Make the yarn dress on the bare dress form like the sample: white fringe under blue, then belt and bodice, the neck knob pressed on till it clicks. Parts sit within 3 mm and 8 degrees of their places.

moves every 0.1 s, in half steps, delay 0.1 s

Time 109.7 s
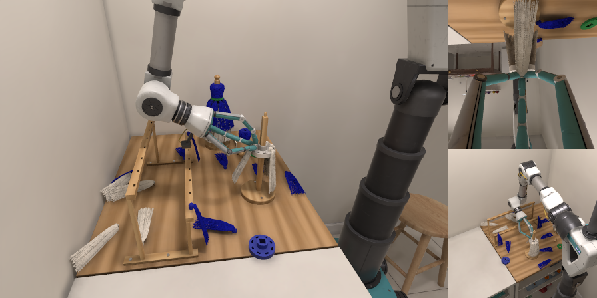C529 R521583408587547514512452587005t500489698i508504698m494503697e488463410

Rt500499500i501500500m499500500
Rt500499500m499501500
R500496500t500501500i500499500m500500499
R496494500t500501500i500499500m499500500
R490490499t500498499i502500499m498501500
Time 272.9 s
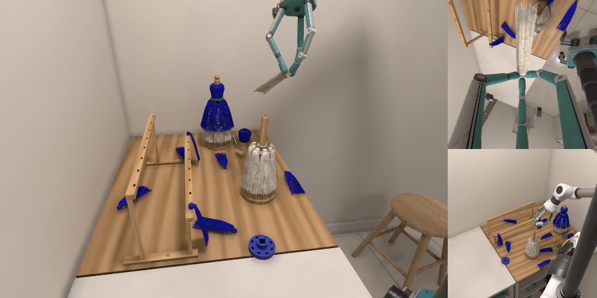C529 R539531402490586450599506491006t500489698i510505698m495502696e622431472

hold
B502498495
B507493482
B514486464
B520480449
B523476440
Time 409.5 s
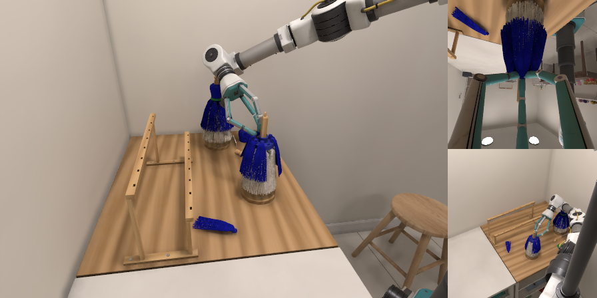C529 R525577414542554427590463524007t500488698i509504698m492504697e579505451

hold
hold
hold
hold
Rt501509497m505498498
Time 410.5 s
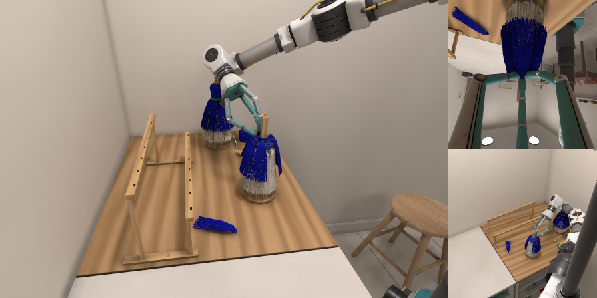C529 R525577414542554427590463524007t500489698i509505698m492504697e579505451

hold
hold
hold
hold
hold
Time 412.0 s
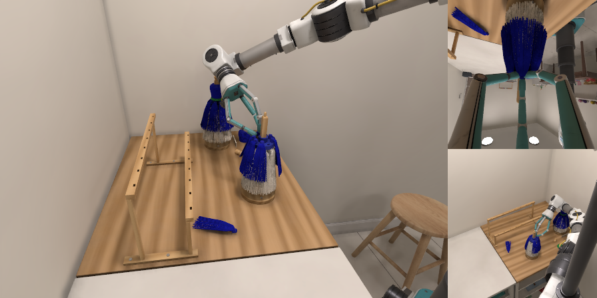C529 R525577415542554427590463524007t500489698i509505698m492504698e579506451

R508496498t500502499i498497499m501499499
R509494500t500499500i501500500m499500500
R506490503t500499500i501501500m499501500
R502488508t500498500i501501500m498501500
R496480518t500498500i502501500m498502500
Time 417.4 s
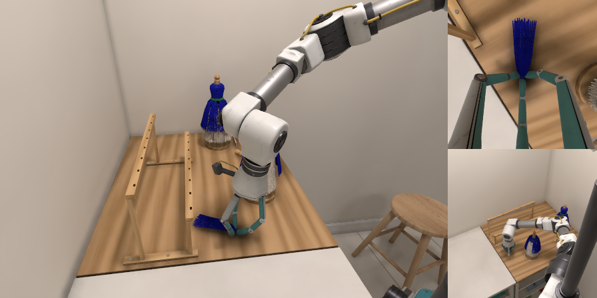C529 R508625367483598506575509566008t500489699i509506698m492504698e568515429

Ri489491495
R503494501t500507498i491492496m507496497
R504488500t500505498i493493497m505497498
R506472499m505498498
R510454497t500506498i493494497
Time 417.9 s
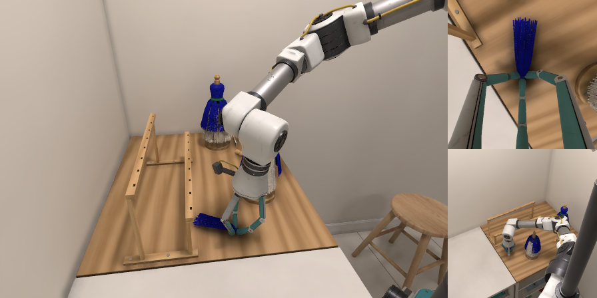C529 R509625367483598506575509566007t500489699i509506699m493504698e568515429

R510450497
R510462497
hold
hold
Rt500507498i492493497
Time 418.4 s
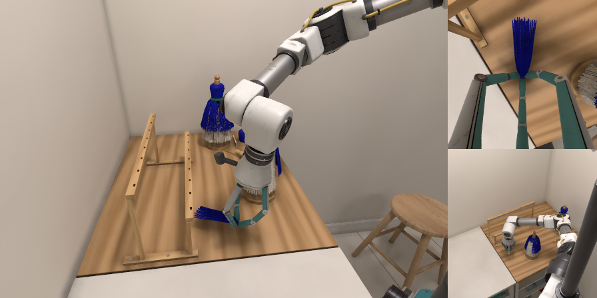C529 R510618367483598506575509566007t500489698i509506699m493504698e568512431

Rm506497498
hold
Ri491492496
Rt500507498i490492496
R503496498
R502496496t500508497m507496497
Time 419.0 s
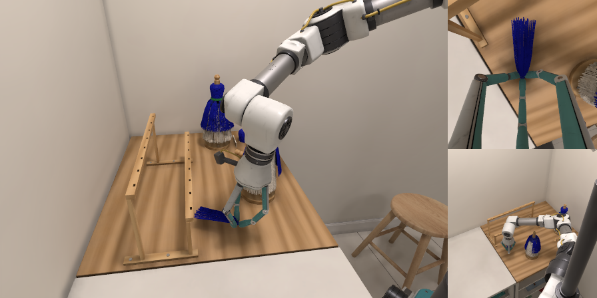C529 R510618367483598506575509566007t500489699i509506699m493504698e568512431

Ri490492495
Ri490491495
hold
Ri489491495m508496497
Rt500509497
R505494502501498502500i489490495
R513482506510480501500
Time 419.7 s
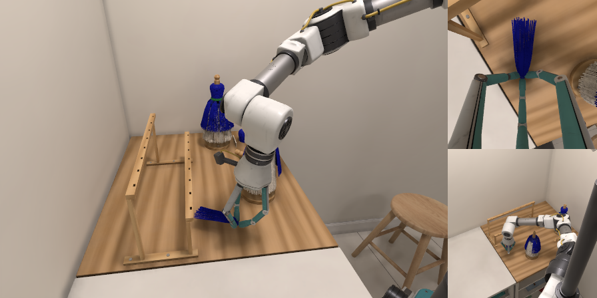C529 R510618367483598506575509566007t500489698i509506699m493504698e568512431

R521466513522458502500
R531448519537434500500
R539434524547418498500
R542428529554410494500
R543424531557406491500
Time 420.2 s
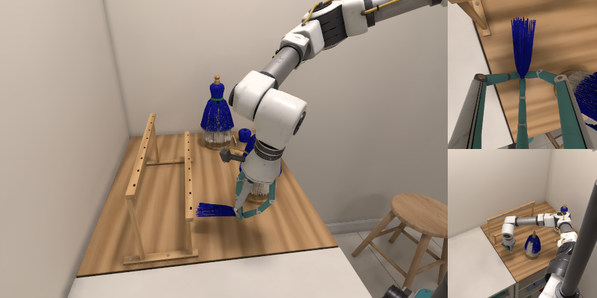C529 R513612370479597516552497585007t500489698i509506699m494504698e567508432

R545424530561406486500
R545424530564408482500
R543424531565410477500
R544424533567414471500
R544424533567416469500
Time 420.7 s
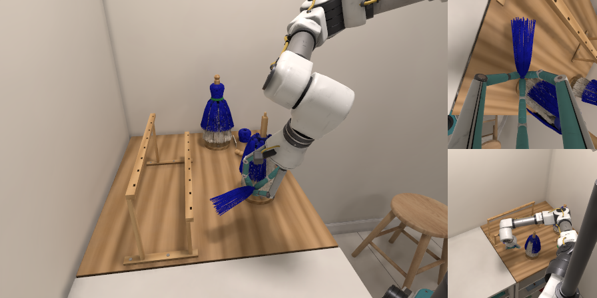C529 R521595378469586539485455588007t500489698i509506699m494504698e564501431

R544426533570420465500
R540430530569426463500
R535436529564434463500e484476479
R530450524553448468500e482468480
R523462519541462475500i488489494e482464480
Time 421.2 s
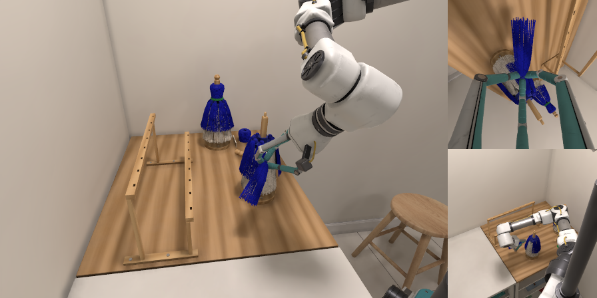C529 R528582385462573556439434545007t500489698i509506699m494504698e561498428

R521466520539466476500e482462480
R521466525542466472500e481456479
R520468539553458463500e478444473
R518472552559456457500e477436467
R510486559554462462500e481442474
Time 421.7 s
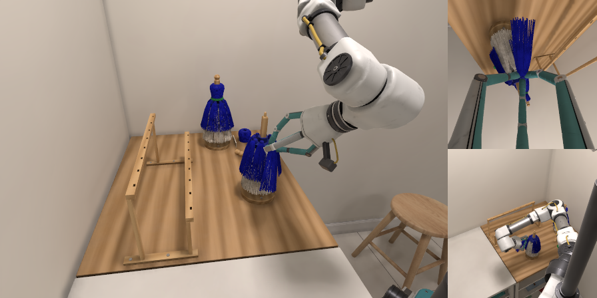C529 R531574391458563566420440506007t500489698i509505699m494504698e557490424

R503498554541472470500e490462487
R499506539524484482500
hold
R500500509505498497500
R503498501
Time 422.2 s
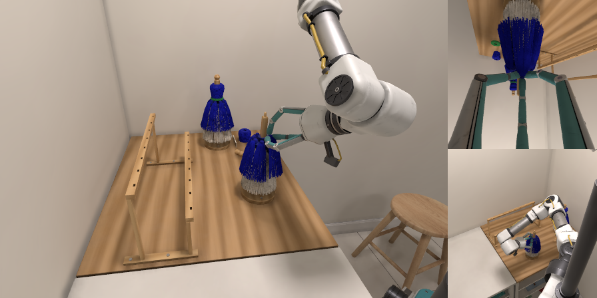C529 R531573401455552573412459476007t500489698i509505699m494504698e555483420

hold
hold
R504502507499498503500
R504508511498494505500
R505510513
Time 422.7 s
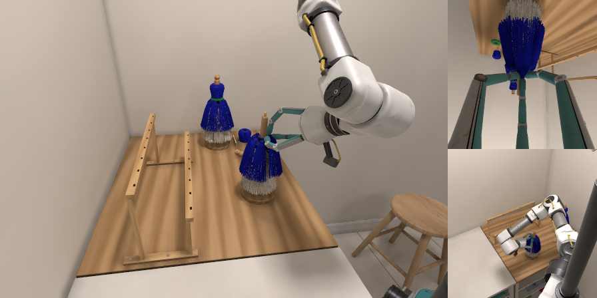C529 R531573401455551573412459475007t500489698i509505699m494504698e555483420

R507508508
R504508502m507496498
R504508500
R502506499
hold
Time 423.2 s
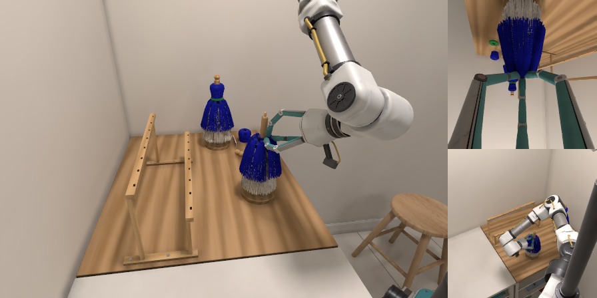C529 R531576403452551572414457473007t500489698i509505699m494504698e556484421

hold
hold
hold
hold
hold
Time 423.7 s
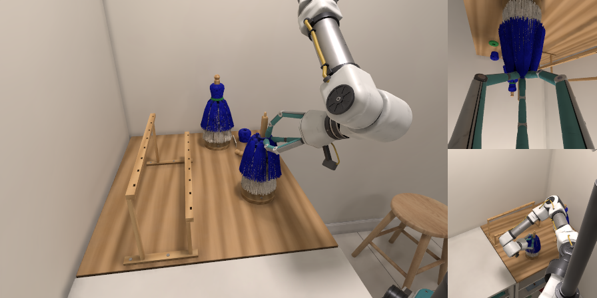C529 R531576403453551572414457473007t500489698i509505699m494504698e556484420

hold
hold
R504498500
hold
R504500500
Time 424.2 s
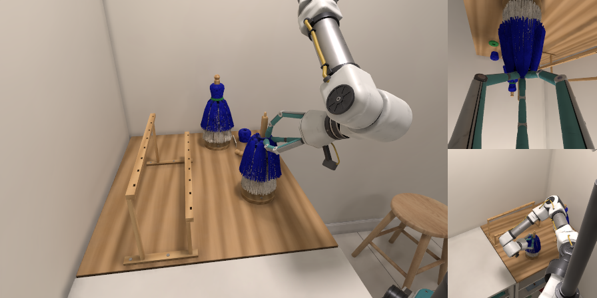C529 R531576403453551572414457473007t500489698i509505699m494504698e555484420

R504502500
R502504499t500505499i493494497m504498499
R502504499t500501500i499499500m501500500
Rt500499500i501500500m499500500
R503498498t500499500i501501500m499501500
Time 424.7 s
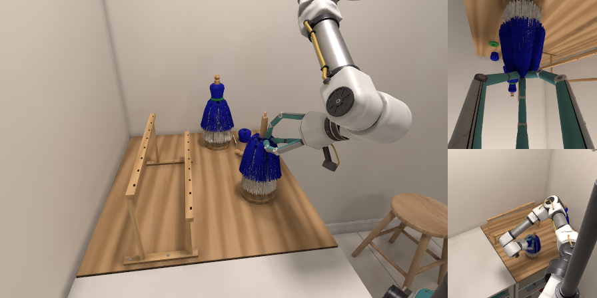C529 R531577403453551572414457473008t500488699i510506699m493504699e555485420

R505494497t500500499i499500500m500500499
R508492493i500500499
R513486486t500496500i503501500m497502500
R518480476i504501499
R525474472498502501500t500495500i504502500m494503500e493488483
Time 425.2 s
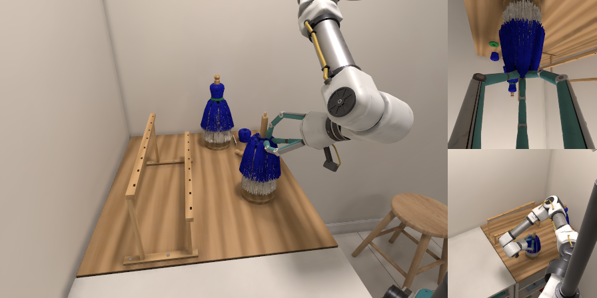C529 R532577402453551572414457473011t500487698i511507699m492505698e555485420

R533472477491506505500t500491501i508505501m489506501e497486495
R544472496479512512500t500486501i512507501m485508501
R557470520463524521500t500483501i515509501m483510501
R564472549450534526500t500489500
R564480567443540530500
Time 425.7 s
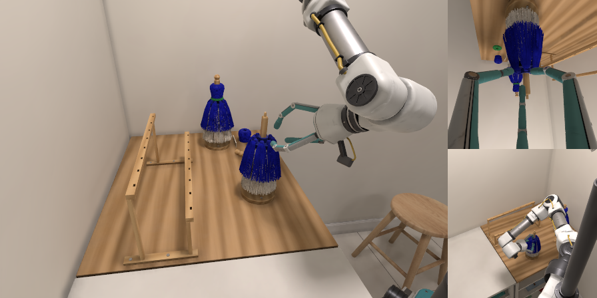C529 R538572399454555569415451482047t500469700i526515700m475514699e556482421

R553490581442544528500
R541502585444546527500
R527512588445548524500
R515524591447548521500
R501534596445552517500
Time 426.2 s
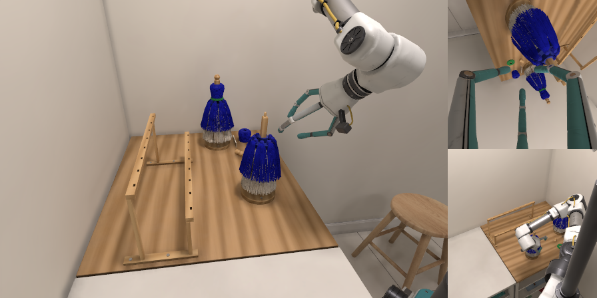C529 R548572413461572557426438528059t500464699i531518700m469518699e572478451

R489546603444558515500
R480554610442566515500
R471562615442570512500e646498583
R465566616442574508500e625508562
R462570616445576504500e595514542
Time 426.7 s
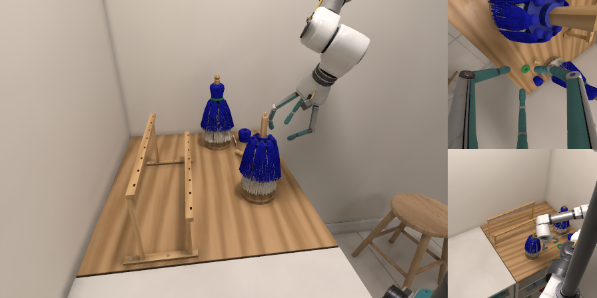C529 R546583433473588540454452575059t500464699i531518700m469518699e600475474

R461574614449576499500e563516526
R461576614452576497500e535522513
R459578611455576493500e502526499
R462580604460574490500e478528490
R466574590467564491500e451518479
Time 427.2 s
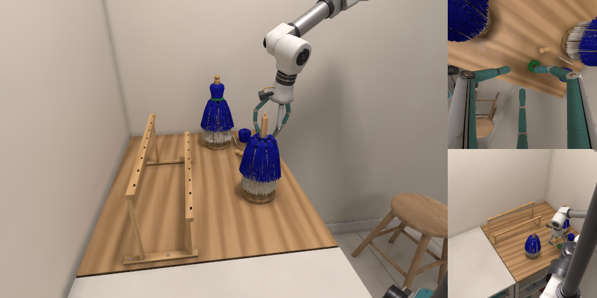C529 R539599454490598516501484599059t500464699i531518700m469518699e612479480

R472562569477548492500e439506473
R479546549486534496500e441498474
R487536530492522498500e447498475
R493528520495516498500e455500477
R498522513496510498500e460500479
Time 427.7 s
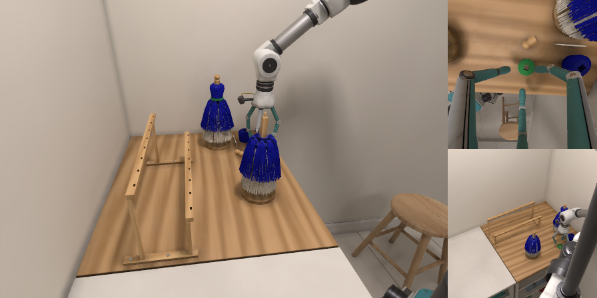C529 R534612466499600502533499594059t500464699i531518700m469518699e603480476

R499516510497508499500e467502482
Re476498486
hold
hold
hold
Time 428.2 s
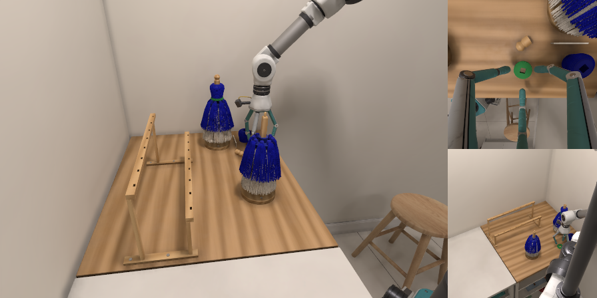C529 R533616469500600500538500593059t500464699i531518700m469518699e599480473

hold
R502512495
R497528495
R497540495
R498542497t500503500i498499500m502499500
R503536498t500504499i494497498m505497499
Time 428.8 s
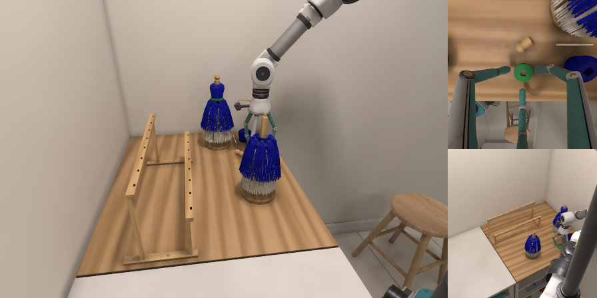C529 R532620468500600499538500593059t500464699i531518700m469518699e594480470

R506526499t500502500i498499500m502499500
hold
R505502497
hold
Rt500502500i498499500m502499500
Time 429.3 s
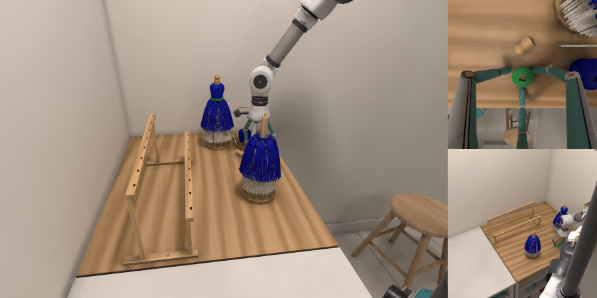C529 R532625469500600500538500593053t500467699i528516699m471516699e588480466

Rt500505500i496498500m504498500
hold
R504498495500498500500t500505500
Ri497498500m504498500
hold
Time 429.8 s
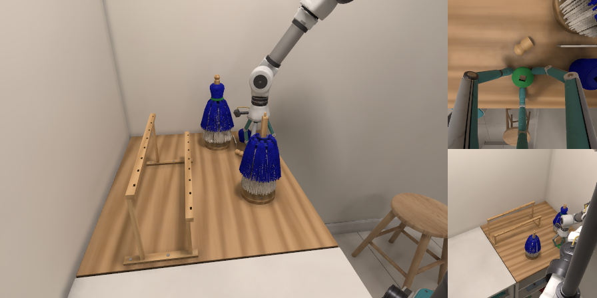C529 R532626469500600500538500593046t500472699i525515699m473515699e587480466

Rm502499500
Rt500506499i493495499m507496499
Rt500510497i488493497m512493497
hold
R506496494t500509498i488493497m513493497
R506488494
R506476494
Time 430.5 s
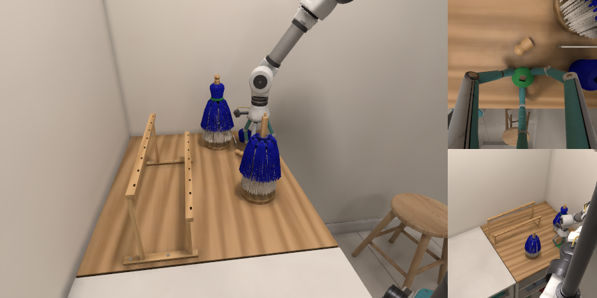C529 R532626469500600500537500593042t500475698i524514699m475514699e587480466

R506456494i488493497
R505442497
R505450497
hold
R505484497
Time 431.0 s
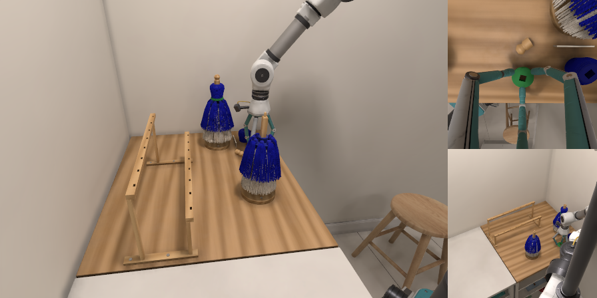C529 R532619468500600500537500593042t500475699i524514699m475514699e594478471

hold
hold
hold
Ri487494497
hold
R504494495
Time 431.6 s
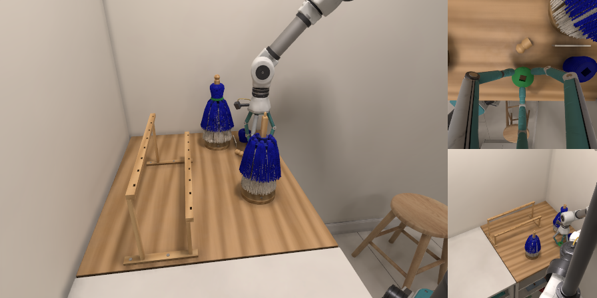C529 R532618468500600500537500593042t500475699i524514699m475514699e594478471

R506492494
hold
hold
Rm514494497
hold
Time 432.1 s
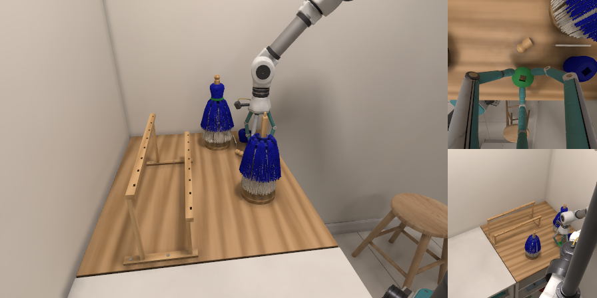C529 R532618468500600500537500593042t500475699i523515699m475514699e594478471

hold
R503466477500498500500
R499434457500496500500
R495396431498492501500
R493372419500490500500
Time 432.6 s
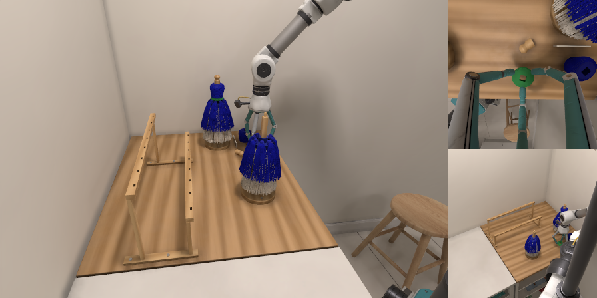C529 R532614466500600500536500593042t500475699i523515699m475515699e597477472

R492358408500490500500
R490352405500488500500
R491350404500488500500
R490350402500488500500e508472502
R489352400498488501500
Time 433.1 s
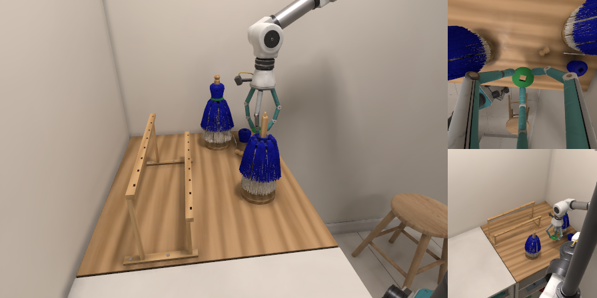C529 R530588448499600499529501596042t500475699i523515699m475515699e605472477

R490354398498488501500
R492360392500488500500
R493368387500486500500
R495396378500486500500
R495428374500486500500
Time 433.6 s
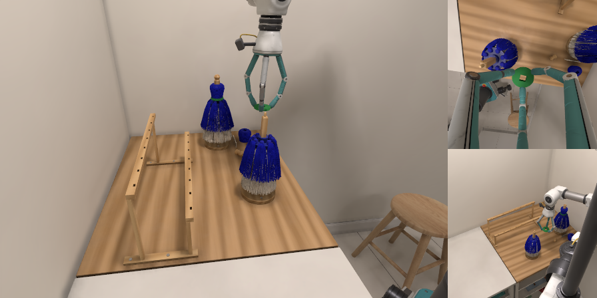C529 R528560428498600499521502598042t500475699i523515699m475515699e603468476

R499472393500488500500
R500502419
R503514452t500507498i486494496m514494496
hold
hold
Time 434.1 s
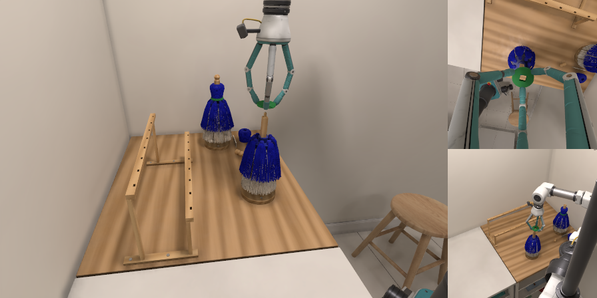C529 R528553409499600499514501599042t500475699i523515699m475515699e594470471

hold
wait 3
R503498501
R501498502
hold
R503498501
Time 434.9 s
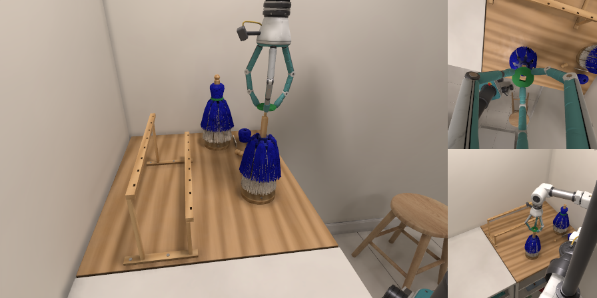C529 R528554408498600498514502599042t500475699i523515699m475515699e593470470

hold
hold
R503510501501500502500
R501522502
R501530502
R503530501
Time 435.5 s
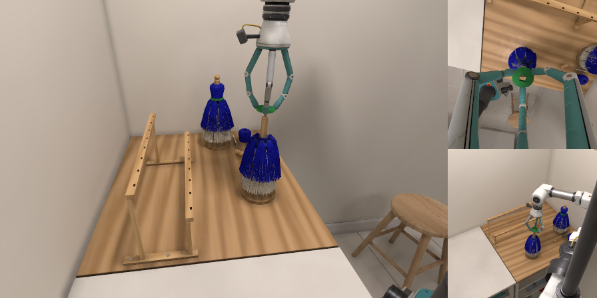C529 R527557408498600499514502599042t500475699i523515699m475515699e593470470

R504526500
R504522500
R504516500t500506499i486494496
hold
hold
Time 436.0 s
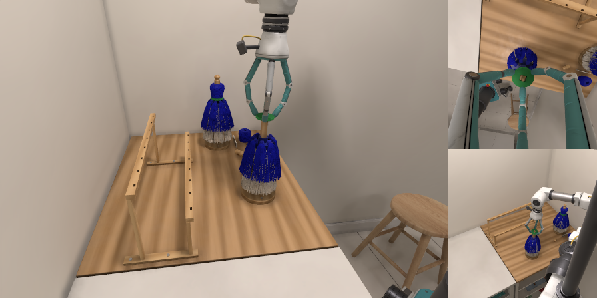C529 R527562408498600499514502599042t500475699i523515699m475515699e592471470

hold
hold
R502516499500502500500
R502538499e491512496
R502556499
R502560499
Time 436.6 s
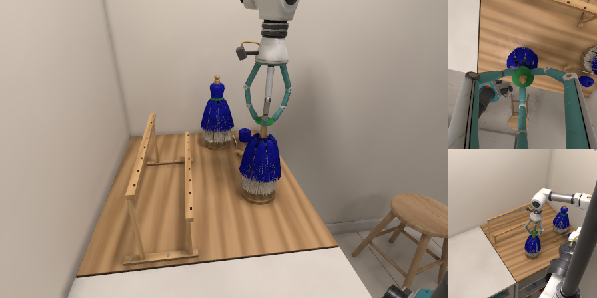C529 R527566408498600499515501599042t500475699i523515699m475515699e592471469

R503552498
R503540498
R502524499
hold
hold
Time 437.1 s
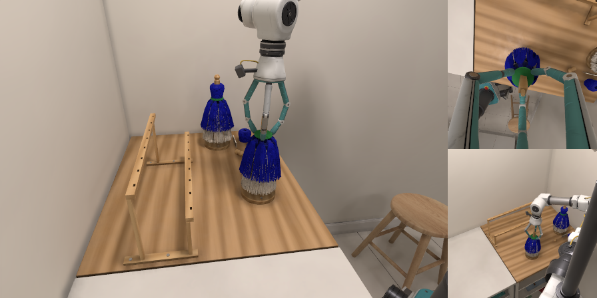C529 R527575408498600499515501599042t500475699i523515699m475515699e590473468

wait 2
Rt500503499i493497498m508497498
Rt500499500i500500501m501500500
Ri501500500m499500500
Rt500498500i501501500m499501500
Rt500498500i502501499m499501500
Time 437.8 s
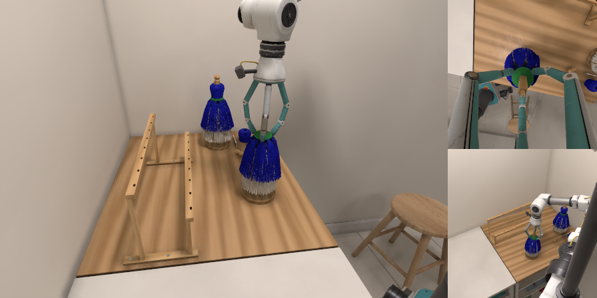C529 R527575408498600499515502599045t500473699i524515699m473516699e590473468

Rt500498500m499501500
Ri501501500
hold
R504488500t500495500i503502500m497502500
R504472500i504501500m498501500
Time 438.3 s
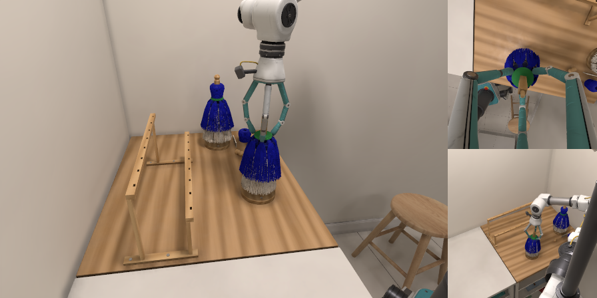C529 R527575408498600499515502599049t500471699i526517699m472517699e589473468

R503450498t500496500
R503430498
R503412498t500499500
R503400498
R503406510500508500500t500493500i506503500m495503500
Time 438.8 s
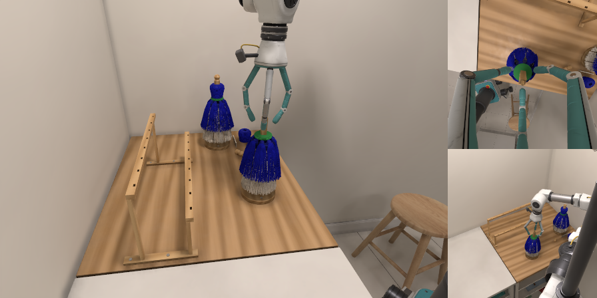C529 R527564408498600499515502599056t500466699i529518699m470518699e592472469

R502426531499524498500t500492500i507504500m493504500
R499460563499548498500m494503500e536496523
R495492597499574498500
R498526626499594498500
R500550642499606498500i501500501
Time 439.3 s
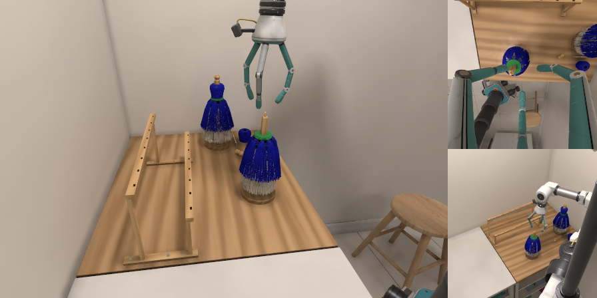C529 R526554418498600499541502591072t500458699i536521699m463521699e597470473

R504568649499612498500
R505578654500614500500e544496521
R507584655500616500500
R507586655500614500500
R509588654500614500500
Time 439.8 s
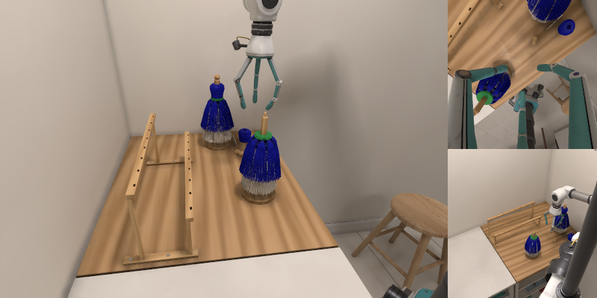C529 R526570451499600498595502530072t500458699i537521700m463521699e608468478

R507590655502612499500
R504588649502610499500e479518491
R503586639502604499500e464528486
R500586629502596499500
R495586620502588499500
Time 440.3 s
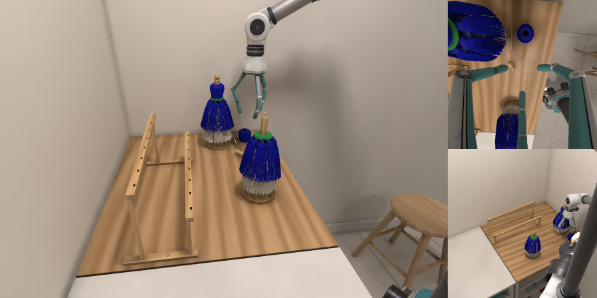C529 R526587477500600499593500463072t500458699i537521700m463521699e607469478

R491584606503578501500
R488576588503564501500
R489562566504546502500
R492548546504532502500
R497530527
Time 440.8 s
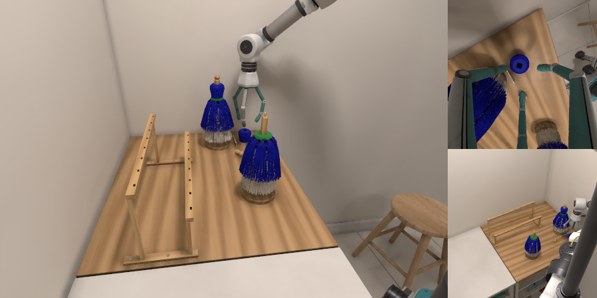C529 R523605497500600499565499424072t500458699i537521700m463521699e593478470

R501516511503510501500
hold
hold
hold
hold
R508510493
